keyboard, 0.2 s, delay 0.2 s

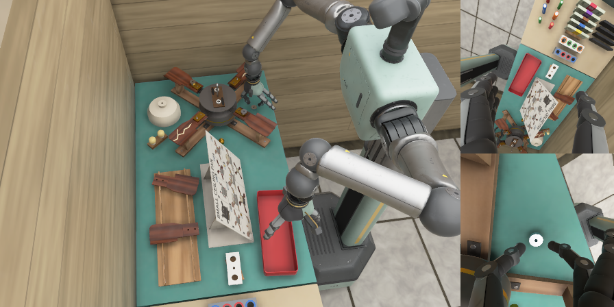R 110 1518 1314, 7 100 -2, 95 -7 -30, 37, tips 0 -29 145, 23 102 129, 0 26 147, -23 103 129. L 165 1065 478, 0 100 0, -89 0 -46, 126, tips 0 76 145, 23 -74 147, 0 -74 147, -23 -74 147. Base. Camera 1565, 0 83 56, 100 0 0

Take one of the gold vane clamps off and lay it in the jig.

R> d1 r33 x1
